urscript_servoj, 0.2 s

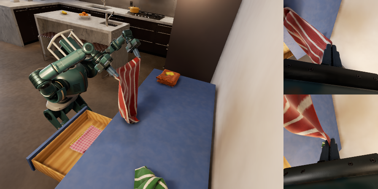R joints 148 34 -103 82 -80 77 -43, 528 -165 1278, 78 9 -62, 62 -1 79, 2. L joints 140 44 -96 82 -66 67 121, 530 167 1276, 69 -47 -55, 62 0 78, 2. Torso joints 263. Base. Camera 938 -928 1761, -25 78 -57, 93 37 10
servoj([2.5810, 0.5959, -1.7994, 1.4315, -1.3964, 1.3513, -0.7556]) # right
rq_move(250) # right
servoj([2.4443, 0.7685, -1.6682, 1.4230, -1.1595, 1.1759, 2.1178]) # left
rq_move(251) # left
set_torso([0.263])
set_base([0.000, 0.000, 0.0000])

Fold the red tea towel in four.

servoj([2.5839, 0.6034, -1.8073, 1.4488, -1.3968, 1.3431, -0.7485]) # right
rq_move(254) # right
servoj([2.4464, 0.7763, -1.6767, 1.4400, -1.1601, 1.1653, 2.1244]) # left
rq_move(255) # left
set_torso([0.280])
